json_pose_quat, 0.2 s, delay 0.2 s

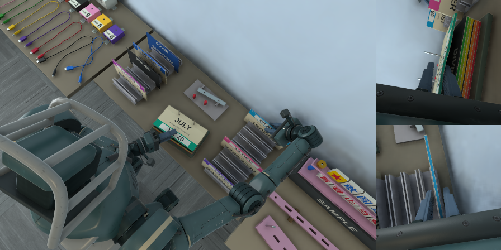R 650 -265 863, 11 50 -86, 99 0 13, 20. L 362 8 832, 93 -35 -10, -11 -2 -99, 20. Base. Camera 161 -211 1807, 26 20 -95, 69 -72 4
{"right": {"position": [0.650, -0.265, 0.863], "rotation": [0.140, -0.670, -0.692, -0.228], "gripper": 0.020}, "left": {"position": [0.362, 0.008, 0.832], "rotation": [0.366, -0.438, 0.596, -0.564], "gripper": 0.020}, "base": [0.000, 0.000, 0.000]}

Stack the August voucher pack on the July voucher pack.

{"right": {"rotation": [0.139, -0.671, -0.693, -0.224], "gripper": 0.000}, "left": {"position": [0.362, 0.008, 0.833], "rotation": [0.366, -0.438, 0.596, -0.565]}}
